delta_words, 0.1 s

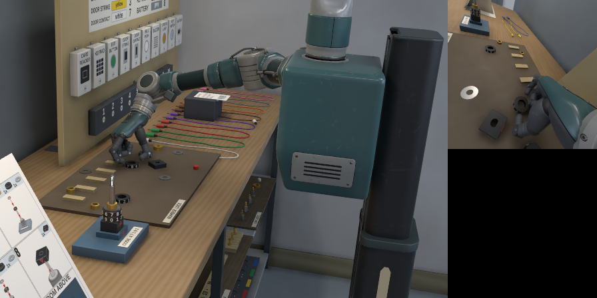R -208 589 1563, 16 96 -22, -75 -3 -66, 30, tips 15 16 107, 16 79 107, 7 43 74, -10 40 66, -22 39 60. Base. Camera 605, 2 32 95, 100 -6 0

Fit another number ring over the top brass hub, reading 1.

R left 2 down 10 near 4 tipaway 0 open 1t500500500i500500500m500500500r500500500l500500500 B500500500
